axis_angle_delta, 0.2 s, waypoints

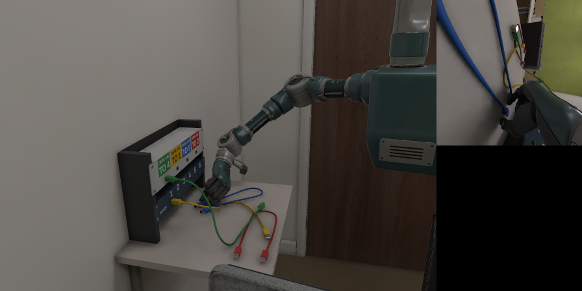R 573 68 14, 46 62 -64, -81 59 -1, 17, tips 15 24 124, 15 69 125, 6 44 74, -10 40 66, -22 39 60. Base. Camera 36 881 503, 49 -82 -30, -87 -50 -4

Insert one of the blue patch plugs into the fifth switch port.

position: 0.0 0.0 0.0; gripper: 1.1; thumb: 0.0 0.4 0.0; index: 0.0 -0.5 0.0; middle: 0.0 0.0 0.0; ring: 0.0 0.0 -0.1; little: 0.0 0.0 0.0
base: 0.0 0.0 0.0
